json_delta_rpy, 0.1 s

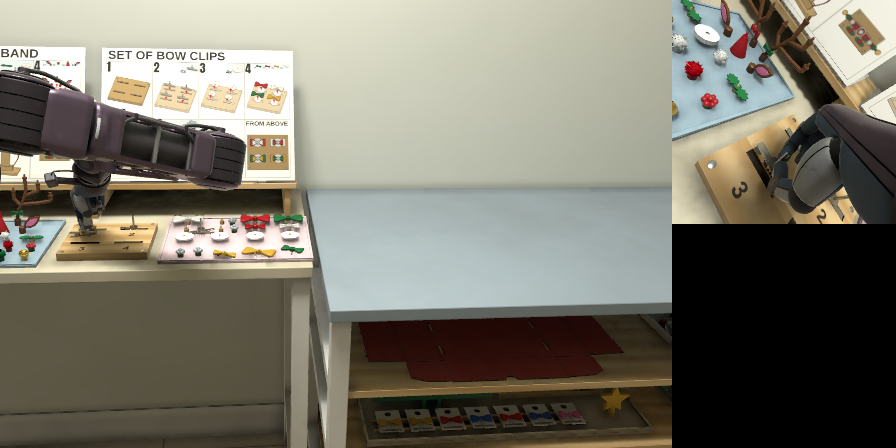R 397 23 45, -5 -1 -100, 66 75 -4, 0, tips 15 31 90, 16 44 92, 6 36 60, -8 34 53, -18 33 48. Base. Camera -618 -817 578, 88 28 -38, 31 -95 3

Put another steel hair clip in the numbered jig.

{"arm": {"position": {"x": 0.0, "y": 0.2, "z": -0.4}}}
